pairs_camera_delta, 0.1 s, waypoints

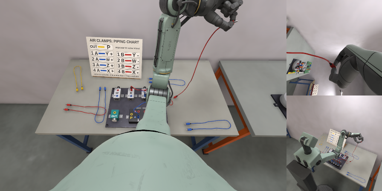R 340 -270 476, 85 51 13, 47 -84 26, 1, tips 23 42 129, 24 69 131, 8 54 76, -13 52 67. Base. Head 0 56. Camera 810, 0 -56 -83

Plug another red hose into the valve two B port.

position x=+0 y=-26 z=-38 rotation rx=+0.0 ry=-1.2 rz=-1.0 grip=-1 thumb thumb_x=+0 thumb_y=+3 thumb_z=-1 index index_x=+1 index_y=-6 index_z=-4 middle middle_x=+0 middle_y=+0 middle_z=-1 ring ring_x=+0 ring_y=+0 ring_z=+0 | base forward=-1 left=+0 turn_left=+0.0 | head pan=-0.2 tilt=+0.0
